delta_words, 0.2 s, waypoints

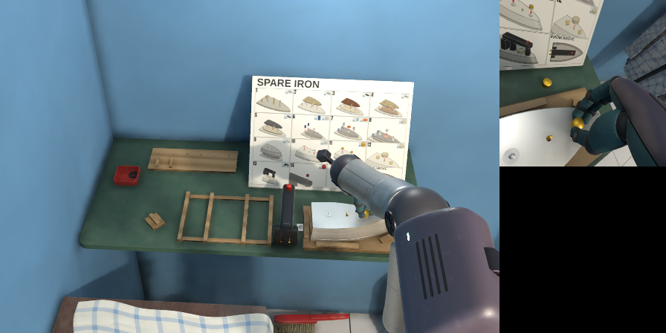R 288 1093 1037, -1 100 0, 78 1 62, 10, tips 15 33 124, 24 58 126, 7 58 125, -10 43 55, -22 42 51. Base. Camera 2014, 0 67 74, 100 0 0

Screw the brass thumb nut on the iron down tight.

R right 0 tipnear 1 cw 61 close 10t502513496i498493498m499494497r500500500l500500500 B500500500
